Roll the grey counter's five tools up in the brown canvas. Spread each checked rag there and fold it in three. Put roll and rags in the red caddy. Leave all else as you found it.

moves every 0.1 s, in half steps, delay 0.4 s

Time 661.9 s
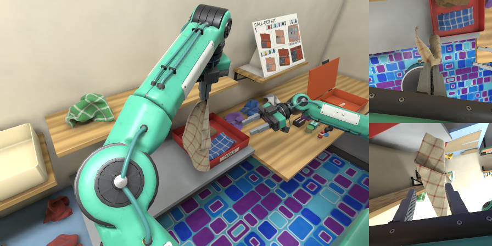C538 R559626403409533475526499403050e692623378 L515579384499597523594493534002e477560293

hold
hold
hold
hold
hold
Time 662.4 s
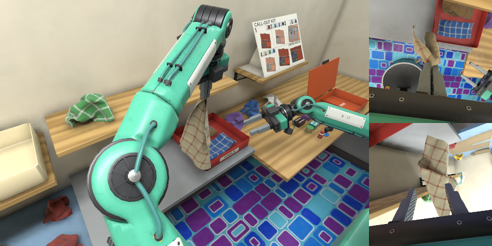C538 R560626403408536484517500401050e695623376 L515580386498597523581488558002e480559294

L498498495
hold
hold
hold
hold
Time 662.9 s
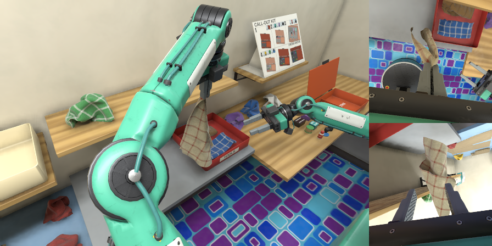C538 R560626403408536484517500401050e695623376 L515580386499597523581488558002e480559294

R499498497501506498500 L502498501502484496500
R499500497500512496500 L502500505502470492500
R499500497500514496500 L503500508502466492500e513496505
R498498499501514498500 L503500508502466492500
R497498496501512498500 L503498506502468492500
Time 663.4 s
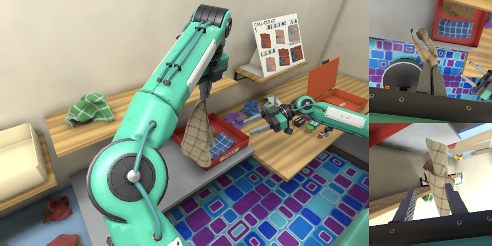C538 R560626404408536485516500401050e695623376 L515580386499597523580487559002e480559294

R497500496501512498500 L502500505500468491500
R496500495501512498500 L501500507500468491500
R495500497499514497500 L503500508501468494500
R496500495499514497500 L503498506501468494500e519496508
R496500495500512500500 L503498506501468494500
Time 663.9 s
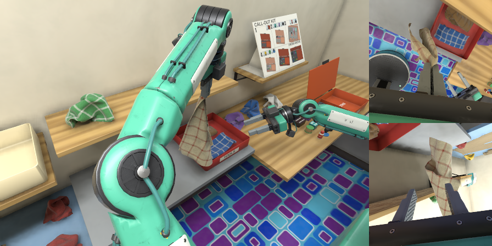C538 R560627404408539495505500400050e696623375 L516580389499597524559481579002e482558294

R496500495500512500500 L502498505502470492500
R496500495501512498500 L502500505502470492500
R494498494501512498500 L502502505499470493500
R496498495501512498500 L503500506499470493500
R496500498499512497500 L503498506501472494500
